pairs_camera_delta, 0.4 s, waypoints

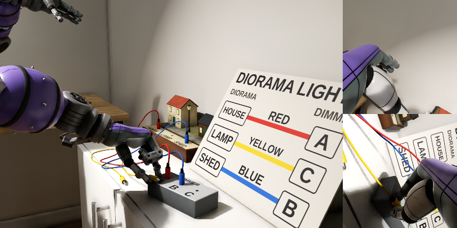R -43 134 800, 52 84 -15, 69 -31 65, 6, tips 15 32 124, 15 62 126, 7 44 74, -10 40 66. L -351 -334 1256, 78 62 -3, -30 33 -89, 96, tips 15 12 123, 21 -106 124, 4 -106 125, -13 -107 122. Base. Camera 1159, 0 -98 -22

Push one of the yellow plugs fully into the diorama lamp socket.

R: rotation rx=-4.0 ry=+6.0 rz=+0.8 grip=-3 thumb thumb_x=+0 thumb_y=+3 thumb_z=+0 index index_x=+0 index_y=-4 index_z=+0 middle middle_x=+0 middle_y=+0 middle_z=+0 ring ring_x=+0 ring_y=+0 ring_z=-1 | base forward=+0 left=+0 turn_left=+0.0
